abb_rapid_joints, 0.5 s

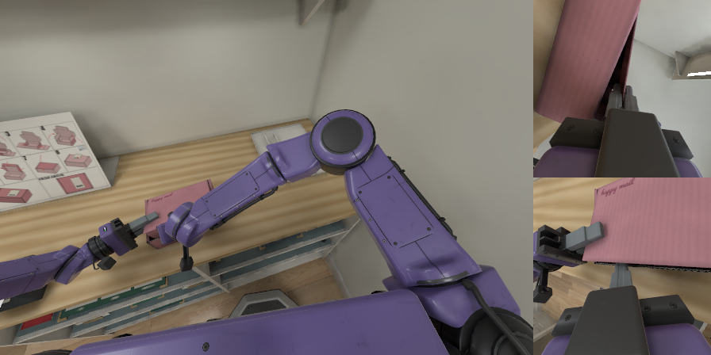R joints 111 -11 66 100 -103 -44 119, 370 240 918, 31 53 -79, 45 -81 -37, 0. L joints 154 65 -30 116 73 -67 -43, 420 306 918, 57 -81 -15, 25 0 97, 8. Torso joints 738. Base. Head -8 52. Camera 124 -10 1447, 61 -8 -79, -14 -99 0
T_ROB_R: MoveAbsJ [110.8,-11.0,65.7,99.8,-102.6,-44.1,119.1], vmax, fine, tool0;
T_ROB_R: g_MoveTo 0.0;
T_ROB_L: MoveAbsJ [153.6,64.7,-29.8,115.7,72.5,-67.2,-42.8], vmax, fine, tool0;
T_ROB_L: g_MoveTo 8.1;
Set_torso [738.5];
Set_base [0.0,0.0,0.0];
Set_head [-7.9,52.1];

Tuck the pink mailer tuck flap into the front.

T_ROB_R: MoveAbsJ [108.2,-12.4,63.4,99.1,-108.4,-43.9,123.3], vmax, fine, tool0;
T_ROB_R: g_MoveTo 0.2;
T_ROB_L: MoveAbsJ [153.3,64.5,-29.7,115.6,71.9,-67.4,-42.7], vmax, fine, tool0;
T_ROB_L: g_MoveTo 23.0;
